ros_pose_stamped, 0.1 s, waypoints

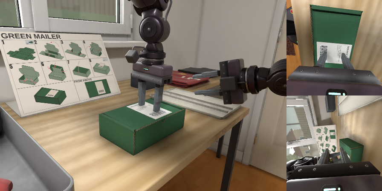R 338 -167 142, 96 6 -26, -26 0 -96, 36. L 434 -62 80, 3 1 -100, 100 1 3, 48. Base. Camera 78 354 276, 64 -70 -30, -73 -68 4
right_pose: {position: {x: 0.3383, y: -0.1670, z: 0.1419}, orientation: {x: -0.574, y: 0.549, z: -0.412, w: 0.446}}
right_gripper: {position: 0.0361}
left_pose: {position: {x: 0.4339, y: -0.0615, z: 0.0796}, orientation: {x: 0.705, y: 0.709, z: 0.012, w: 0.008}}
left_gripper: {position: 0.0479}
base: {forward: 0.0000, left: 0.0000, turn_left: 0.000}

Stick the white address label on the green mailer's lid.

right_pose: {position: {x: 0.3385, y: -0.2242, z: 0.1738}, orientation: {x: -0.572, y: 0.552, z: -0.415, w: 0.444}}
right_gripper: {position: 0.0803}
left_pose: {position: {x: 0.4319, y: -0.0603, z: 0.0705}, orientation: {x: 0.704, y: 0.710, z: 0.012, w: 0.008}}
base: {forward: 0.0001, left: 0.0003, turn_left: 0.000}
